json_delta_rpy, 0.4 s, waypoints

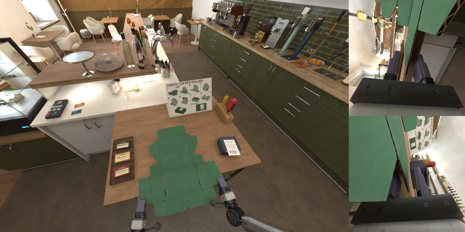R 393 -303 903, 99 16 0, 0 0 100, 30. L 315 169 903, 100 -8 0, 0 0 -100, 30. Base. Head -4 49. Camera 238 -6 1714, 66 -5 -75, -7 -100 0

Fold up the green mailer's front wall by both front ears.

{"right": {"position": {"x": -54.9, "y": 29.8, "z": -0.2}}, "left": {"position": {"x": -42.2, "y": -45.6, "z": -0.9}, "rotation": {"roll": 0.0, "pitch": 0.2, "yaw": 0.0}}}
